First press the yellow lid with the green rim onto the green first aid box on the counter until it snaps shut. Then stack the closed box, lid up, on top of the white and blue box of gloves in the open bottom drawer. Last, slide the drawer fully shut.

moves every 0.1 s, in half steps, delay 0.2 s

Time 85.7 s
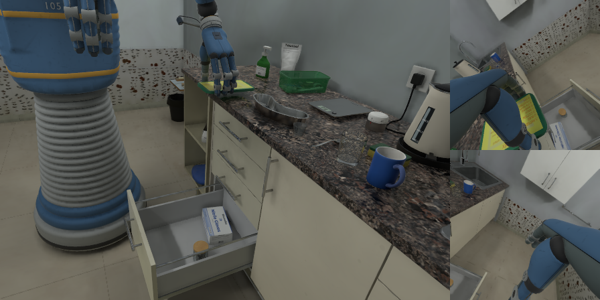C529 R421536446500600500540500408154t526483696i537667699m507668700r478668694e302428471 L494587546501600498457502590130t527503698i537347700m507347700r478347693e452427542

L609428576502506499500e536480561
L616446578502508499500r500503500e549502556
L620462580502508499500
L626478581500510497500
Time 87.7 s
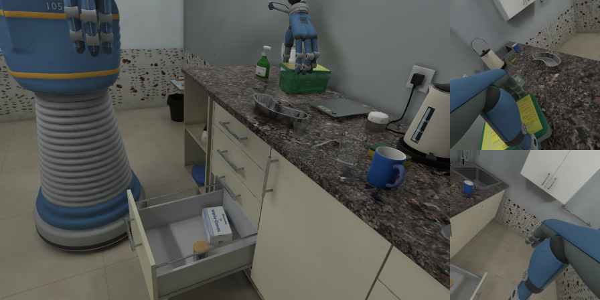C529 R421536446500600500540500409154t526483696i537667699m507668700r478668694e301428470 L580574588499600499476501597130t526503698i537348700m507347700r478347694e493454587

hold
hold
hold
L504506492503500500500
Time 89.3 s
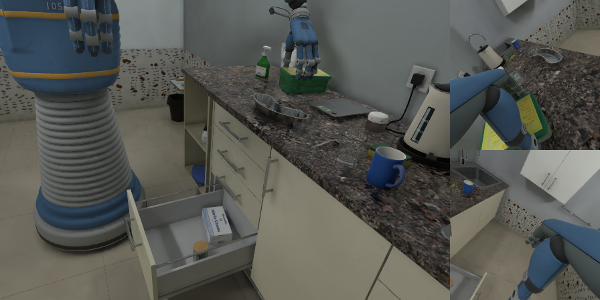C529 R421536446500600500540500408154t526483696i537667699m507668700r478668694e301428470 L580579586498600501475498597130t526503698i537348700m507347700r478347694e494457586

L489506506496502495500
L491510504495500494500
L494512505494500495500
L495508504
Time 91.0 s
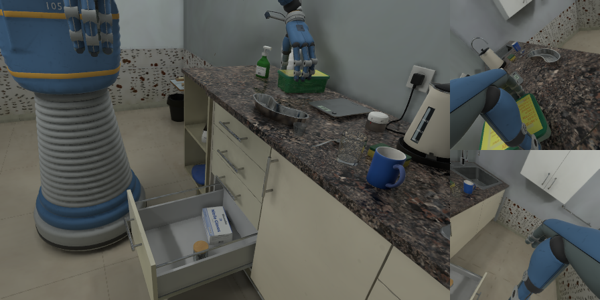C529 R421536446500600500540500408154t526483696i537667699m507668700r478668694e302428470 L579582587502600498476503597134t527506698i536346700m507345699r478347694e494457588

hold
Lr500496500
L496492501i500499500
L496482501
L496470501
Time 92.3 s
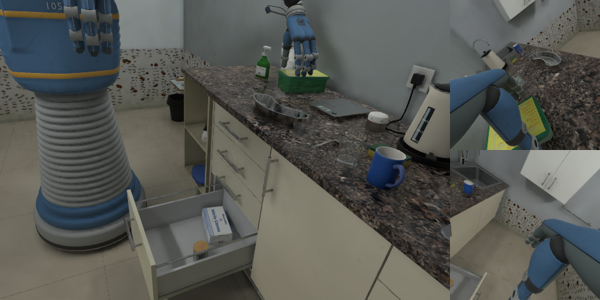C529 R421536446500600500540500408154t526483696i537667699m507668700r478668694e302428470 L579576587502600498475503597142t527509698i536341700m507342699r478340694e493453587

L505496504t500492500i501507500m500508500r500508500
L515496506t500487500i501512500m500512500r500512500
L526496511501500502500i500511500m500512500r500512500
L533496510t499500500i500499500m500501500
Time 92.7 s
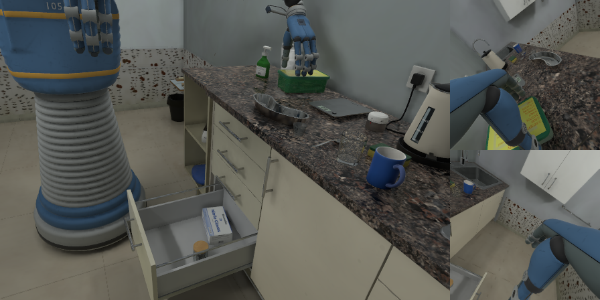C529 R421536446500600500540500408154t526483696i537667699m507668700r478668694e302428470 L580576587502600498476503597127t527502698i537348700m507348699r478347694e493454587

L537496512501500502500t500493500i500503500m500503500r500505500
L538496511t500496500m500504500
L537496512500500500500t500496500i500504500
L537496512500500500500t500499500m500501500
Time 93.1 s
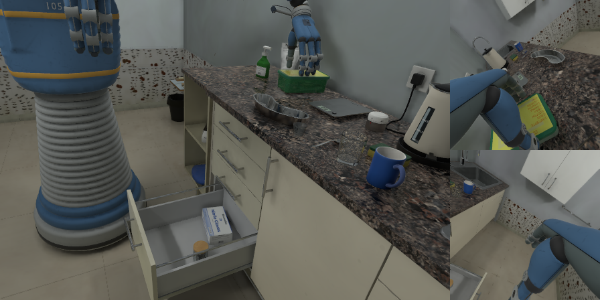C529 R421536446500600500540500408154t526483696i537667699m507668700r478668694e301428470 L586576589500600499476501597114t527494698i537354700m507355699r478355694e496460591

L531496512498500501500t500492500i500504500m500502500
L524496509t499500500i500503500m501500500
L515502506t500498500i500501500m500502500
L505510504t500504500i500500499m500499500
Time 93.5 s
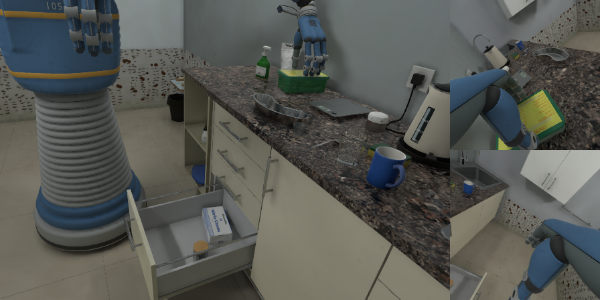C529 R421536446500600500540500408154t526483696i537667699m507668700r478668694e301428470 L592576591498600499476501597106t527489698i537357700m507357699r478356694e498467596

L498516501i500500499
L494520502i500501500m500499500
L495528504t500502500i500500501
L495534504m500498501
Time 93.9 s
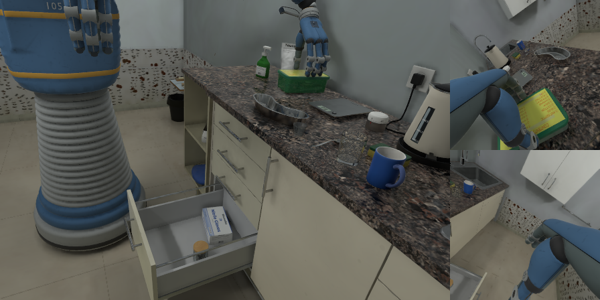C529 R421536446500600500540500408154t526483696i537667699m507668700r478668694e301428470 L593577591499600497476502597108t526492698i537357699m507358699r478356694e499469598

L496540505
L496542505t500501500m500497502
Lm500496503
L496538508m499495503
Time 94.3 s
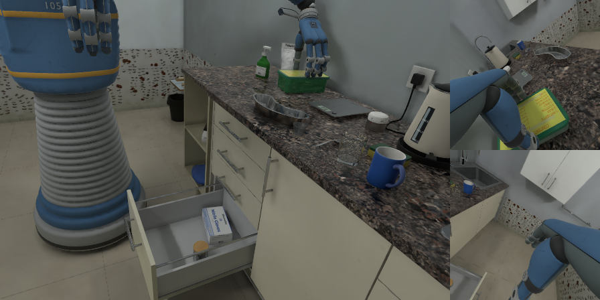C529 R420536446500600500540500409154t526483696i537667699m507668700r478668694e302429470 L593578590500600497476503597110t527494698i537357700m507360697r478356694e499470598

L494526509m499493504
L494512509t499498501m499492504
L494500509t499497501m499491504e500504507
L494490509
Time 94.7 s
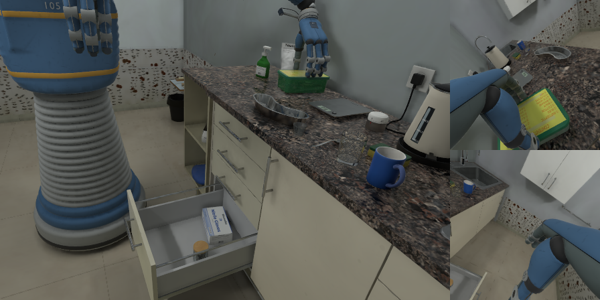C529 R421537446500600500540500408154t526483696i537667699m507668700r478668694e303429471 L593578590500600497476503597110t527495698i537357700m508361699r478356694e499470598

L492488506t499499500m499492503
hold
Lt500501500m499500500
Lt501497500i500502500m500505498
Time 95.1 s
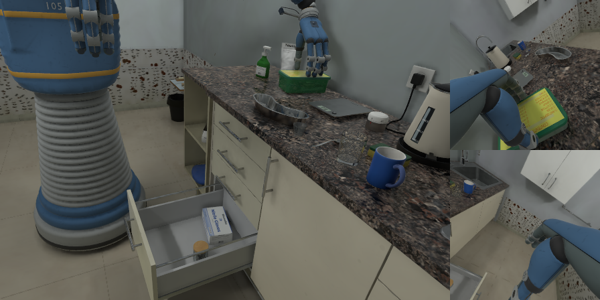C529 R421537446500600500540500408154t526483696i537667699m507668700r478668694e302428470 L594577591500600497476503597110t526492698i537357700m507353702r478356694e499467599

L493494500t501492500i500504500m500507497
Lt501491500i500504500
L496494501t500505500i500498500m500499500
hold
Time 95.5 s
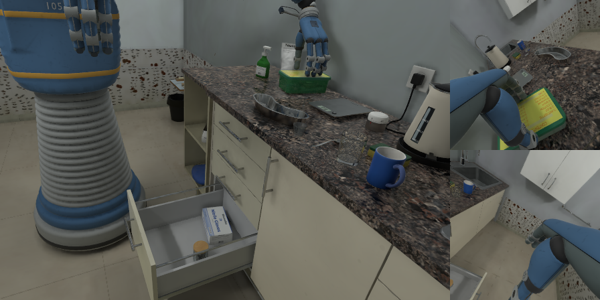C529 R421536446500600500540500408154t526483696i537667699m507668700r478668694e301428470 L593577591499600498476502597099t527485698i537361700m507360699r478356694e498467598

hold
hold
hold
hold
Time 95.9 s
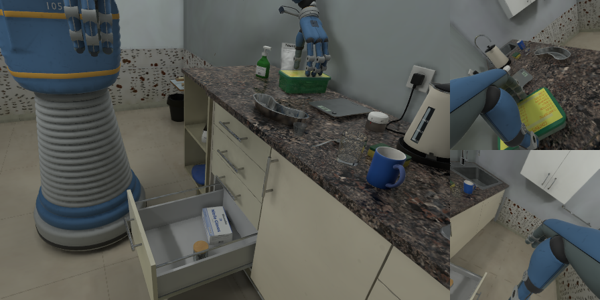C529 R421536446500600500540500408154t526483696i537667699m507668700r478668694e301428470 L593577591499600498476501597110t526493698i537357700m507357700r478356694e498467598

hold
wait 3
Lt500510500i500490500m500490500r500490500
L496496498t500518500i500482500m500482500r500485500
Lt501514500i500485500m500480499r500480500
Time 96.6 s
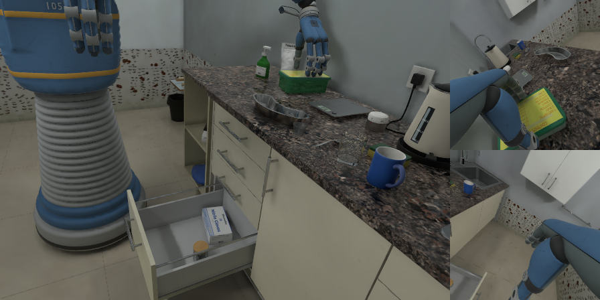C529 R421536446500600500540500408154t526483696i537667699m507668700r478668694e301428470 L593577591499600498476502597111t526494698i537357700m507357700r478356694e498467598

L498496497t500512498
L498494497i500496500
Lt500505499i500496499
L496494498i500496499
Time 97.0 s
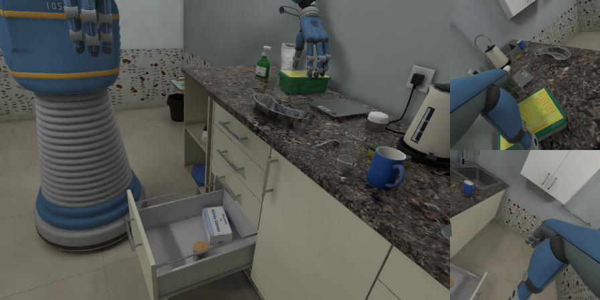C529 R421536446500600500540500408154t526483696i537667699m507668700r478668694e301428470 L593577591499600498476501597148t526512698i537340700m507336699r478335694e498467598

L496494498
L498496497501500502500
L498496497
L498496497
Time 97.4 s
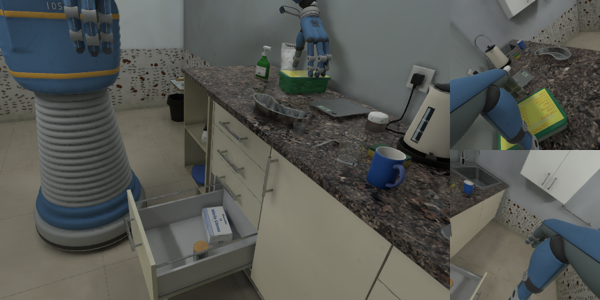C529 R421536446500600500540500408154t526483696i537667699m507668700r478668694e301428470 L594576590499600498476501597154t526515697i537335699m507336699r478334694e499468598

hold
L494506499498500497500
L494516502493500498500
L494528502490500497500
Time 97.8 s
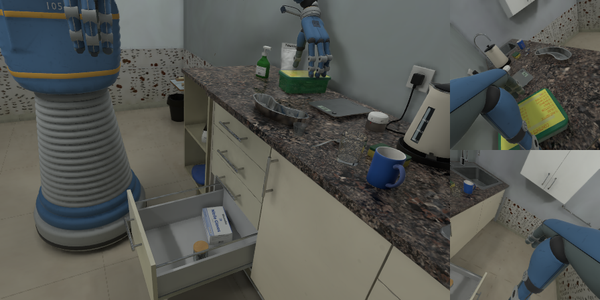C529 R421536446500600500540500408154t526483696i537667699m507668700r478668694e301428470 L594577590498600499476501597154t526515697i537335699m507336699r478334694e499469598

L494534505490500497500
L495534504489500496500
L494530505490500497500
L494518502
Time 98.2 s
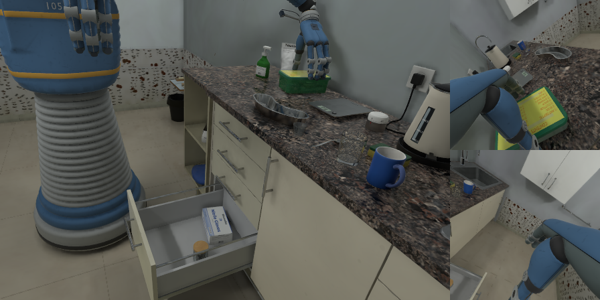C529 R421536446500600500540500408154t526483696i537667699m507668700r478668694e301428470 L594581590499600495476505597154t526515697i537335699m507336699r478334694e500472601

L493506500494500499500
hold
hold
hold
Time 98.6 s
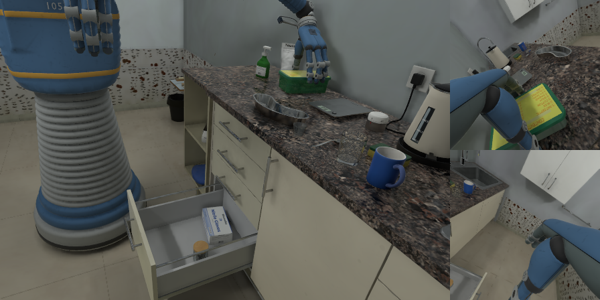C529 R421536446500600500540500408154t526483696i537667699m507668700r478668694e301428470 L594585590500600491476509597154t526515697i537335699m507336699r478334694e500474603

hold
L496496501
Lt500492501i500507501m501506501r500505500
hold
Lt500493500i500506500m500506500r500505500
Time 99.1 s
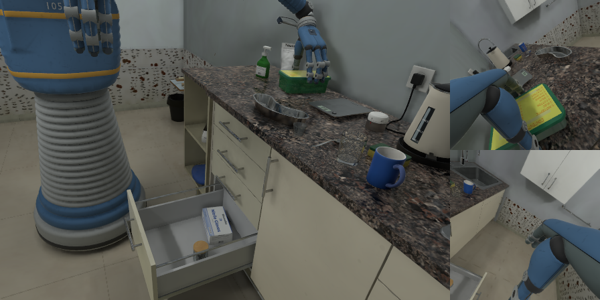C529 R421536446500600500540500408154t526483696i537667699m507668700r478668694e301428470 L594585590500600490476510597154t526515697i537335699m507336699r478334694e500475603

Lt500496500i500504500m500504500r500505500
Lt500495500i500504500m500504500r500505500
Lt500494500i500505500m500505500r500505500
Lt500498500i500499500m500505500r500505500
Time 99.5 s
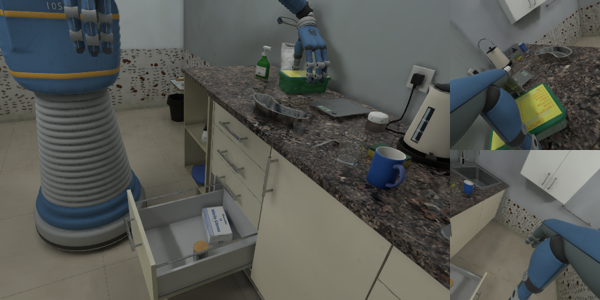C529 R421536446500600500540500408154t526483696i537667699m507668700r478668694e301428470 L594585590500600490476509597136t527506698i537344700m507343700r478342694e500475603

Li499500500m500499500r500506500
Lt500490502i500505501m500501500r500501500
Lt500479502i500511501m500504500r500502500
Lt500473502i500514502m500507500r500504501
